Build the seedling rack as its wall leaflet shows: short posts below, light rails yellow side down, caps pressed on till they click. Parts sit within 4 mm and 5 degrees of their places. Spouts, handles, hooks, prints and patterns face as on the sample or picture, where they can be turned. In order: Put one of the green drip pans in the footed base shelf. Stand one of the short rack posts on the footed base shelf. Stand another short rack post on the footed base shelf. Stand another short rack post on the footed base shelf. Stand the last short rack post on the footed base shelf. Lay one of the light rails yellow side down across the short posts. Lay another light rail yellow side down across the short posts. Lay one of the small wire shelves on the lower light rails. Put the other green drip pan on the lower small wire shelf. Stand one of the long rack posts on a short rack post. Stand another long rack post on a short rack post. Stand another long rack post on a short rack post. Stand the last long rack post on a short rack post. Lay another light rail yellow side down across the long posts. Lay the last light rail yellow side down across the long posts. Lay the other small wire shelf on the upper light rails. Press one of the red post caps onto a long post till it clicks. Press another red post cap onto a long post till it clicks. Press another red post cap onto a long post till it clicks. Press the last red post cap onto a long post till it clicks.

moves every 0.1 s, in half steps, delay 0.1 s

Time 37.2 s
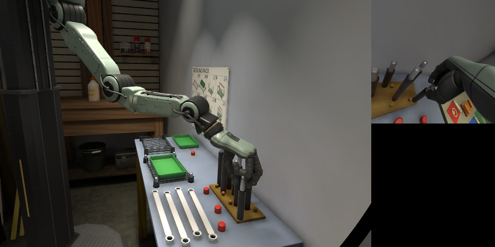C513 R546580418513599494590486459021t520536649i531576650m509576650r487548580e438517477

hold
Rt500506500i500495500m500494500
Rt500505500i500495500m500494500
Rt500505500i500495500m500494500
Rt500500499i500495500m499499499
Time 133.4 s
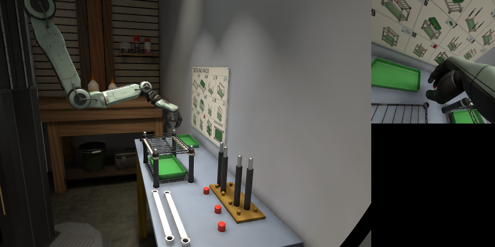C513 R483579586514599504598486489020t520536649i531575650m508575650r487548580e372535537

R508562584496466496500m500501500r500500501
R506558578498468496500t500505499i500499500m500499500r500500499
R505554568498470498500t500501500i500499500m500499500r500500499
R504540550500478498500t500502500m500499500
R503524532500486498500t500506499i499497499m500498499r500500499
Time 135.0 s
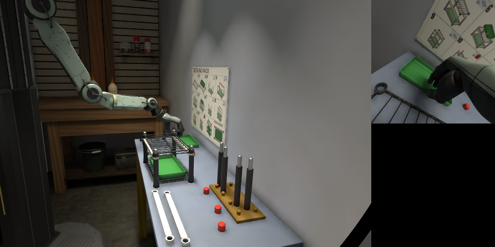C513 R485604612515599504595484527014t520539648i531573650m508573650r487548580e382529548

R500522500
R498512500
hold
hold
R500500500500500502500t500501500i500499500m500498500
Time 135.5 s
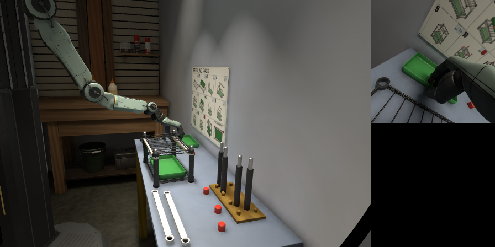C513 R485609612515599504595484527014t520539648i531573650m508573650r487548580e384528549

Rt500504501i500496501m500495500
Rm500495500
Rt500505500i500495500m500495500
Rt500506500i500493500m500494500
Rt500506500i500493500m500494500
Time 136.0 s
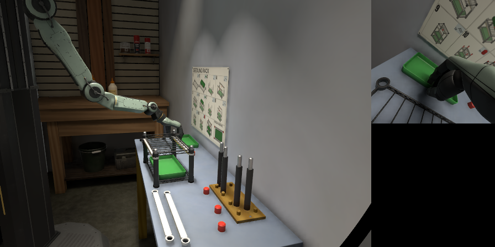C513 R485609612515599504595485527004t520544649i531568650m508567650r487548580e384528549

Rt500505500
Rt500507497i499496498m500497498r500500499
Rt502518493i498492496m499492495r500500497
Rt503528487i497487493m499488492r500500496
Rt503529487i497486493m499487492
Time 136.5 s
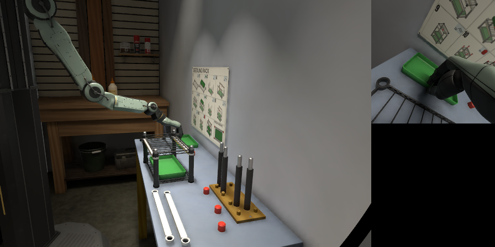C513 R485609612514599504595485527000t520547649i531564650m508564650r487549578e384528549

Ri496485494m499486493r500500497
Rr500500497
R502498500m497486493r500500497
Rr500500497
Rt503528488r500501497
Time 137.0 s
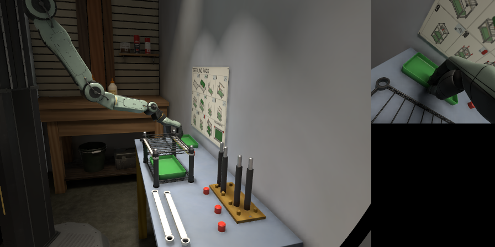C513 R485609612514599504595485527000t520548648i530564650m510564650r487549574e384528549

hold
R500498500r500501497
hold
R500496500502500498500
R498494498502500494500r500501498
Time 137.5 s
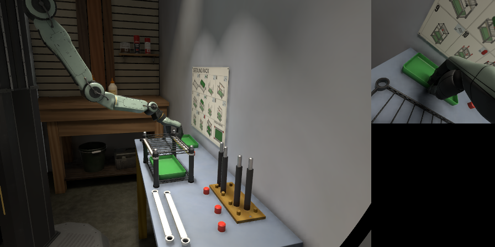C513 R485609612515599504595485527000t519548648i530564650m508564650r487550569e384528549

R498490498503500488500
R496486498505500484500
R496480500505500482500
R496478498503500482500
R498464498503500486500
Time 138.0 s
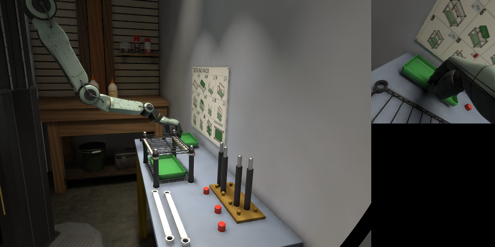C513 R485606612525596508593474526000t519548648i530564650m508564650r487551567e379531546

R498444496
R495422486
R491414470
R486414457500498500500
R483416443
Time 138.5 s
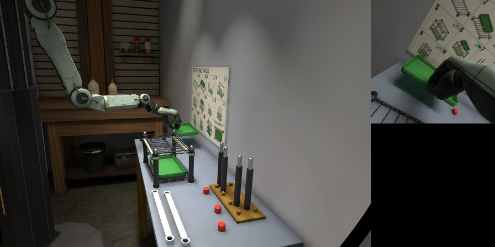C513 R484586608531595509591467526000t520548648i530564650m508564650r487551567e371535540

R481424431500498500500
R478432423
R474440415498498500500
R474446411498496500500
R474450407
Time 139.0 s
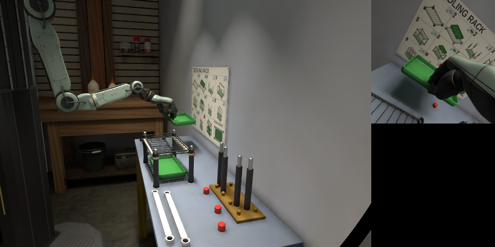C513 R478567588531594510590467528000t520548648i530564650m508564650r487551567e361538530

R474456405500498500500
R474464403
R473470401500498502500
R473474399
R475478397498498500500
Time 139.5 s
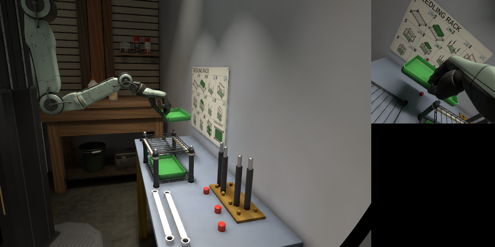C513 R470556562531594511590467530000t520548648i530564650m508564650r487551567e349540522

R477484395
R477492393
R481498393
R483506393
R489518394
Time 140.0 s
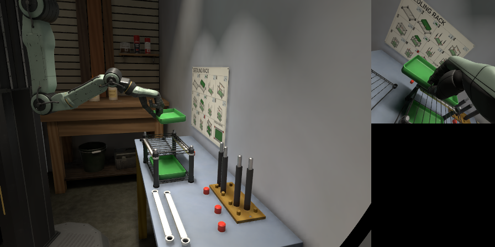C513 R464553533531594511589467531000t520548648i530564650m508564650r487551567e341539522

R495532398
R502542406
R506552420
R509550438
R508536460
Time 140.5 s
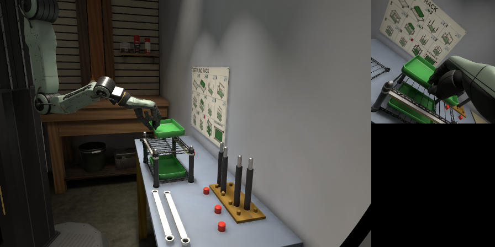C513 R464562511531594512589467531000t520548648i530564650m508564650r487551567e344540522

R505522476
hold
R500502498
hold
hold
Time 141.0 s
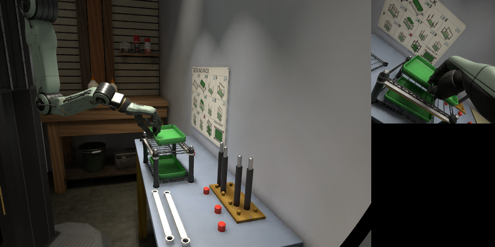C513 R465568505530595511589468531000t520548648i530564650m508564650r487551567e346540521

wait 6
R498500500
hold
hold
hold
R502502500498498504500
R502506500496496510500
R502510500495496518500
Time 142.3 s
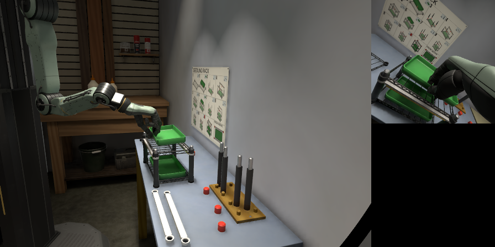C513 R465568505529595510590469532000t520548648i530564650m508564650r487551567e347540521

R504512500493496520500
R506514502493496522500
R504516502493498520500
R504514502493500516500
R502512502493500512500
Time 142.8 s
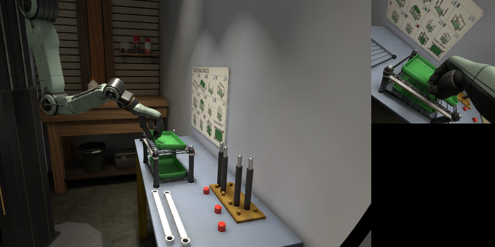C513 R465572505511599505593488536000t520548648i530564650m508564650r487551567e355539518

R502508502494500510500
R502508502496500508500
hold
hold
hold
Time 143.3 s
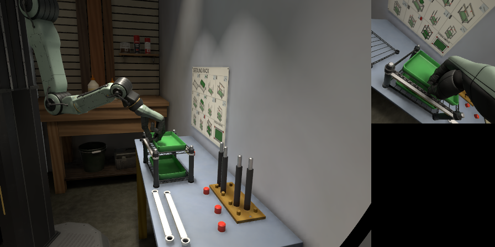C513 R465575505502600501593498536000t519548648i530564650m508563650r487551567e359539517

hold
R500500500500500502500
hold
hold
hold
Rt501514495i499493497m499493496
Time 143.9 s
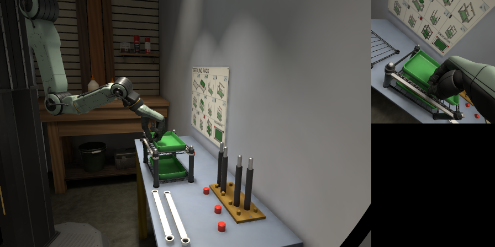C513 R465575505501600501593498536000t519548648i530564650m508563650r487551567e359539517

Rt501500500i500499500m500499500
R500498500t500499500i500501500m500501500
hold
Rt500500499i500501500m500501500
Ri500501500m500501500
Rt500497500i500505500m500505500
Rt500497500i499504500m500504500
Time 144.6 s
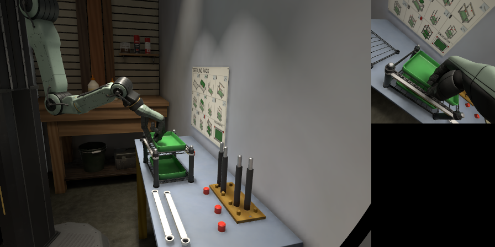C513 R465575505501600501593498536002t520545648i530566651m508565650r487551567e359539517

hold
Rt500499500i500501500m500501500r500498505
Rt500501500r500497507
Rt500501500i501500499r500497508
Rr500500507
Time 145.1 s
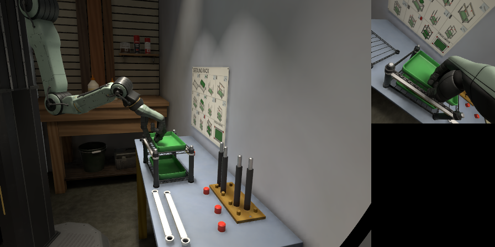C513 R465575505501600501593498536008t519542649i530570650m508569650r487549571e360539517

Rr500501505
hold
R498492498t500496500i500504500m500504500r500500502
R498476498t500493500i500507500m500508500
R506456496500502498500t500491500i500509500m500509500
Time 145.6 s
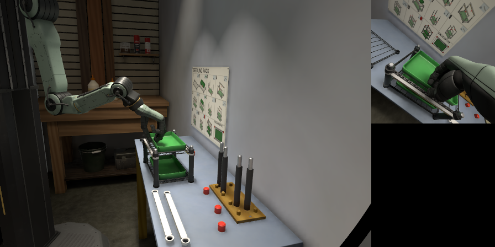C513 R465574505501600501593498536009t519542649i530570650m508570650r487549579e360539517

R514440491500506498500t500494500
R527436485500510498500
R543442478500512498500
R561452469502514496500
R576464462502516496500
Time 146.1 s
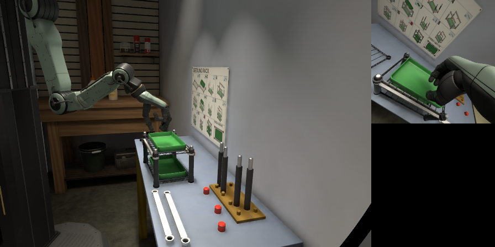C513 R471559502504600501595496530026t519534648i530579650m508579650r487548580e367537514

R584476458500518496500
R590486458500516494500
R592494458500516494500
R592502456500516494500
R592508456500514494500
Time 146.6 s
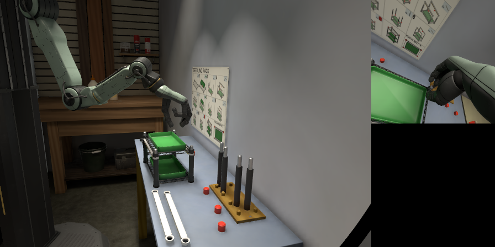C513 R494553490507600501599493515026t519534648i530579650m508579650r487548580e386530507

R594510456500514494500
R594512458500516494500
R592514458498516494500
R586516460498514494500
R578514464500512494500
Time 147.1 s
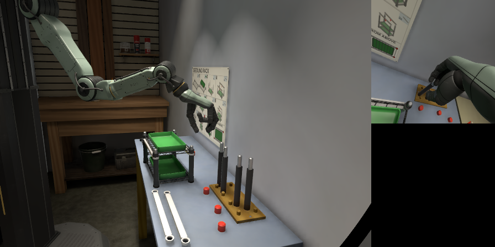C513 R520556478510599500599490501026t519534648i530579650m508579650r487548580e405519501

R565512471500510494500
R545508478498506494500
R525506487498504496500
hold
hold
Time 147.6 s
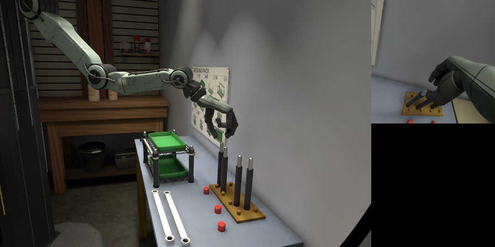C513 R536558471513599500599487493026t519534648i530579650m508579650r487548580e417507497

hold
hold
hold
R500512500t500502500i500498500m500497500
R500524500t500503499i501500500m500498499
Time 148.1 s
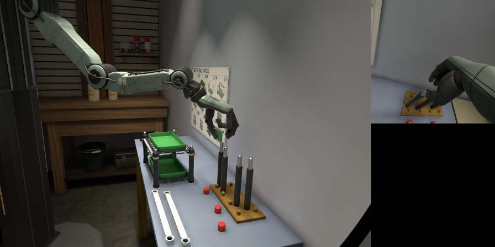C513 R536559471514599499599486493026t519534648i530579650m508579650r487548580e416507497

R500534500t501509498i500497499m500496498r500500498
R500536498t500501500i500499500m500499500r499500500
R500532498t500501500m500499500r500501500
R500522500t500505499i500497500m500497500r500501498
R500510500t500498501i500501501m500500501r500500501
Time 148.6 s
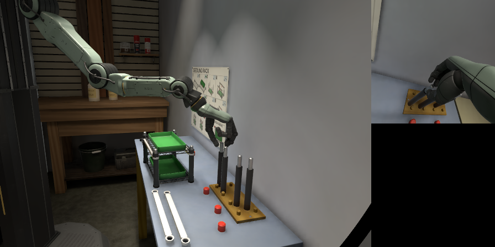C513 R536567471514599499599486493019t520538648i531577649m508576649r486548579e417507497

Rt500499500i500501500m501500500r500499501
Rt500495501i500501500m500502500
Ri500499500m500501500
Rt500499501m500499501
Rt500503500i500496500m500496500
Rt500504500i500495500m500495500
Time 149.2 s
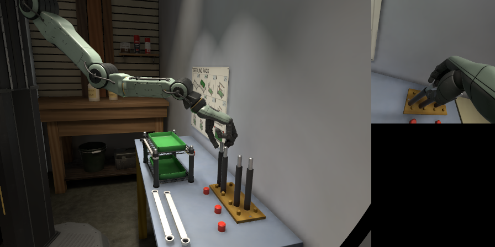C513 R536568471514599499599486493020t520536649i531576650m508575650r486548580e417507497

Rt500505500i500495500m500495500
Ri500495500m500495500
Rt500503500i500495500m500495500
Rt500504500i500495500m500495500
Rt500499500i500495500m500495500
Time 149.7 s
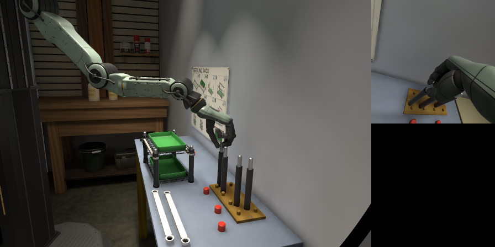C513 R536568471514599499599486493007t520542649i531569650m508568650r486548580e417507497

Rt500502499i500499499m500499499
Rt500508497i499497498m500497497r500501498
Rt501516495i499496498m499496497r500500496
Rt501516495i499494498m499494497
Rt501514496r500500496
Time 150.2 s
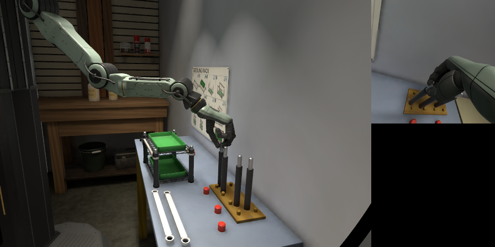C513 R536569471514599499599486493003t520544648i531567650m508566649r486549577e417507497

Ri498492497r500500497
Ri498491497m500495498r500500497
Rr500501497
hold
R500496500r500501497
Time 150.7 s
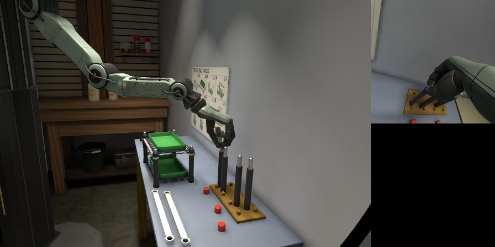C513 R536568471514599499599486493002t520545648i531567650m508565649r486549572e417507497

R500488500
R498476500r500501497
R498462502
R498450504
R493438512r500501499
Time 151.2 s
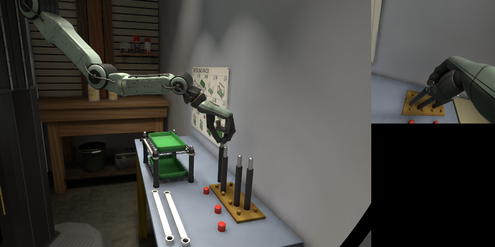C513 R536562471514599499599486493002t520545648i531567650m508565649r486550568e417507497

R485430523
R478428539500498500500
R470432553
R461442568500496502500
R455450576
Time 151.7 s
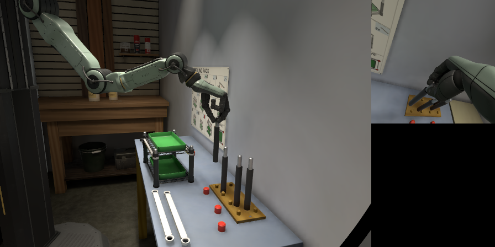C513 R530544481515599499599485494002t520545648i531567650m508565649r486551568e412512501

R454458582500496502500
R452466584
R452472586
R452474586502496502500
R450478588
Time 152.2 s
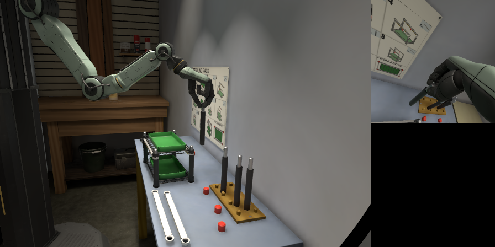C513 R517534504515599499599485496002t520545648i531567650m508565649r486551568e404521511

R450480586500496502500
R450482588
R450482588500496500500
R450484588
R450486588502496502500
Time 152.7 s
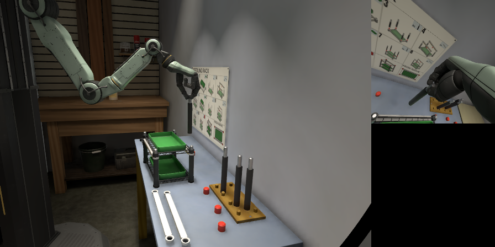C513 R504528527515599499599485499002t520545648i531567650m508565649r486551568e396526521

R454488582
R461488570500498502500
R470490551500498502500t502513496i497491497m500496499
R479494533
R491498516
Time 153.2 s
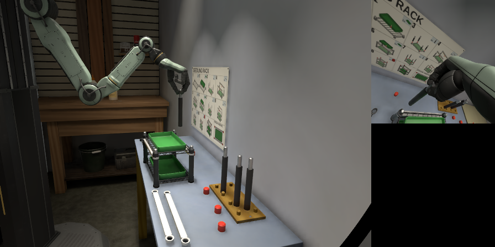C513 R493525545514599500599486501002t520545648i531567650m508565649r486551568e391529529

hold
hold
hold
R500498500500498500500
hold
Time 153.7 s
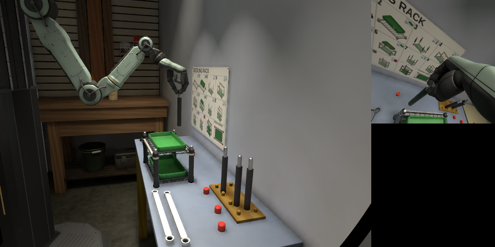C513 R492525547514599500599486501002t520545648i530567650m508564650r486551568e391529530

hold
hold
R484508501
R470516499502500498500
R466520500
R470522499
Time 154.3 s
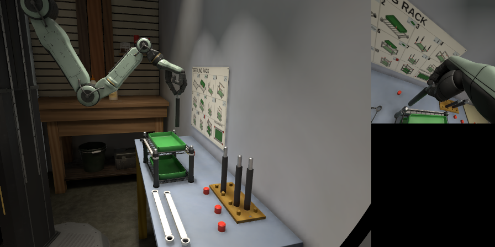C513 R489527547514599501599486502002t520545648i530567650m508564650r486551568e387531529

R482522501
R494522500
R500520500
R502520500
R500522498
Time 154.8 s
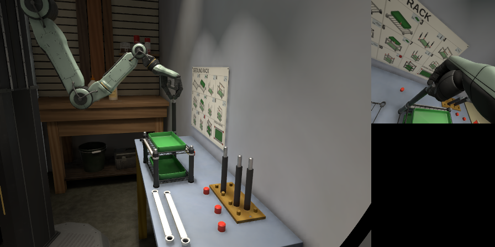C513 R485532547515599501599485502002t520545648i530567650m508564650r486551568e380533528

R500524498500500500500
Rt501512496i498490496m500497498
R500510500
hold
hold
hold
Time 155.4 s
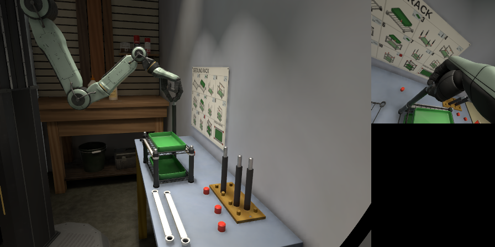C513 R485535547516599501599484502002t520545648i530567650m508564649r486551568e378534528

R500504500t500506498i499495498m500498499
R500502500t500499500i500499500m500499500
Ri500501500m500501500
R500500500
Rt500499500i500501500m500502500
Rm500502500
R498498500t500497500i499503500m500504500
Ri499503499m500504500
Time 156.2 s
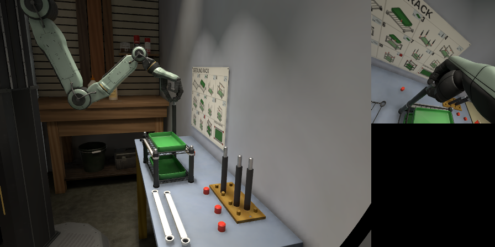C513 R485535547515599501599485502007t520542648i531570651m508567649r486551568e379534528

Rt500499500m500504500
Rm500501500
Rm500501500r500499502
Rm500501500r500499506
R500496498t500497500i501502500m500504500r500497508
R500482498t500493501i501505501m500507501r500498508
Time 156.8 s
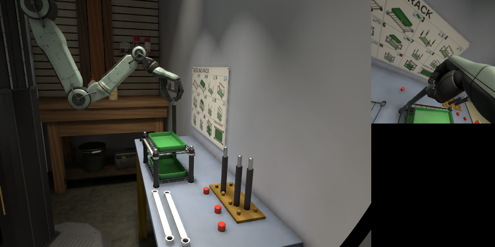C513 R485535547515599501599485502012t520541648i530573650m508571649r486551569e379534528

R500468500i501505501m501507501r500499506
R502456498500502500500i500504500r500500504
R504454494t500498500
R511466479500504500500
R520484463500506500500
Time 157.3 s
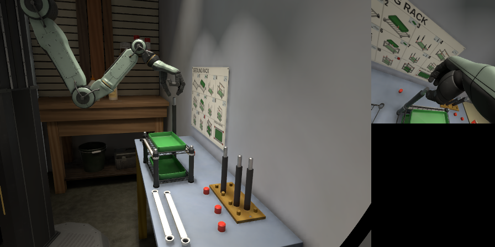C513 R486526546516599501599484501025t520534649i531578650m509579650r486548579e384532529

R534500444500508500500
R543514430500510502500
R548526420500510500500
R548534416500510500500
R548536416500510500500
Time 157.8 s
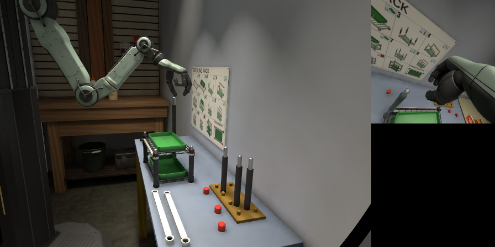C513 R494526533515599500599485494026t520534649i531579650m509579650r486548579e390529524

R548536418498508498500
R550536416498508498500
R550538416500510498500
R550536418500510498500
R548538418498510500500
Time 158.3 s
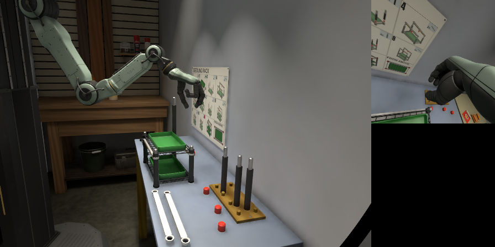C513 R509537507514599499598486485026t520534649i531579650m509579650r486548579e396526516

R550536416498510498500
R550536416498510498500
R548538416498510498500
R550536418498508498500
R550536418500508498500
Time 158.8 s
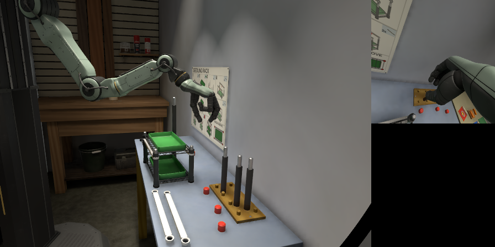C513 R522547484513599497596487476026t520534649i531579650m509579650r486548579e405520507

R548536418500510498500
R545534424498510498500
R541528434498508498500
R530520451498506498500
R519514469
